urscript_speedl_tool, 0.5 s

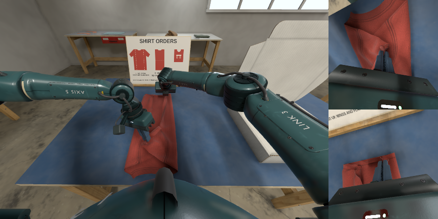R 7 391 580, 0 83 56, 100 1 0, 3. L -71 376 250, 24 96 -13, -85 27 44, 3. Base. Head 0 42. Camera 424, 0 67 74, 100 0 0

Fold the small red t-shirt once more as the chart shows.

speedl(in_tool([-0.003, -0.004, 0.004, 0.00, 0.00, 0.00]), a=5) # right
rq_move(253) # right
speedl(in_tool([0.003, 0.012, 0.015, -0.01, 0.02, 0.02]), a=5) # left
rq_move(251) # left
set_base([0.000, 0.000, 0.000])
set_head([0.00, 0.00])
